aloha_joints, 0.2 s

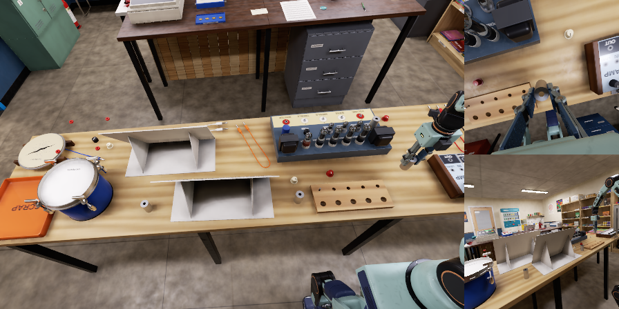R joints -12 26 -38 112 21 49 -37, 449 -149 153, 0 -1 -100, 0 -100 1, 30. Torso joints 392. Base. Camera -17 503 945, 57 2 -82, -5 -100 -6
[-0.211, 0.458, -0.667, 1.946, 0.362, 0.852, -0.644, 0.22, 0.392, 0.000, 0.000, 0.000]

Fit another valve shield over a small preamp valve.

[-0.222, 0.538, -0.652, 1.727, 0.373, 0.997, -0.563, 0.16, 0.392, 0.000, 0.000, 0.000]
